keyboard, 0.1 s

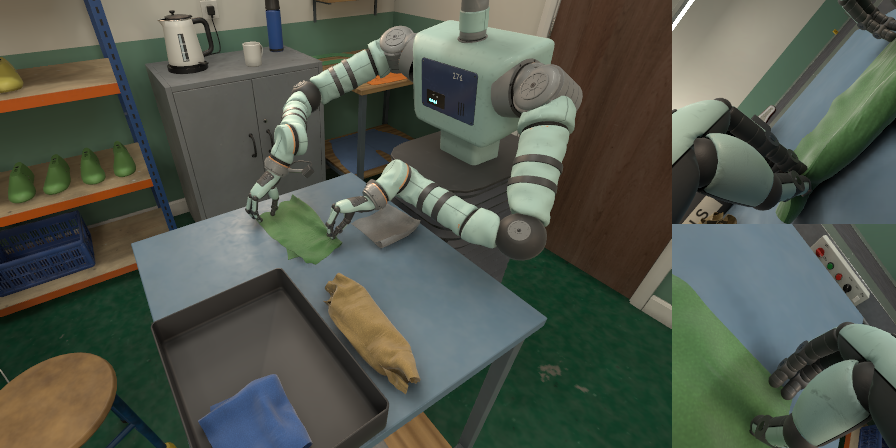R -186 564 785, -1 100 0, -81 -1 -58, 25, tips 13 20 104, 18 58 105, 3 58 105. L -13 551 689, -43 87 -26, 77 50 39, 0, tips 14 -33 105, 18 -43 106, 5 -41 104. Base. Camera 576, -1 60 80, 100 1 0

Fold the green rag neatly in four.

R> d1 w1 x8 index 0 -2 0 middle 0 -1 0
